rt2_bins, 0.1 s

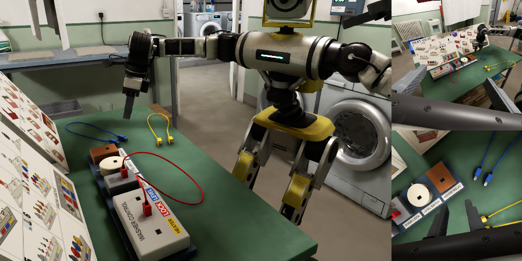R 475 -264 147, 21 -17 -96, -63 -78 0, 32. L 210 257 425, 68 -67 -31, -74 -61 -30, 110. Base. Camera 918 472 461, -64 -64 -41, -70 71 -1

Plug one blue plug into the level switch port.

0 123 116 119 141 139 114 181 128 128 128 128 128 128 0 128 128 128
